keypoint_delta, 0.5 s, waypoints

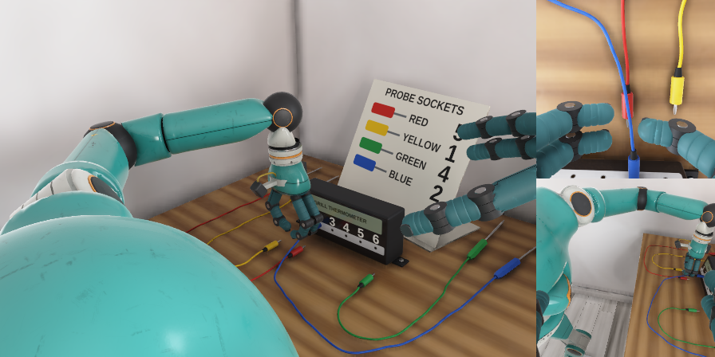R 148 191 409, -71 42 57, 57 -13 81, 126, tips 0 -75 146, 12 74 147, -12 74 147. L 17 497 852, 4 100 -4, -63 6 77, 18, tips 0 18 130, 12 -17 131, -12 -18 131. Camera 545, -3 41 91, 100 6 0

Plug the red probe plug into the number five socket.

R500500500 L503509489489499512490504512t500500500i500500500m500500500
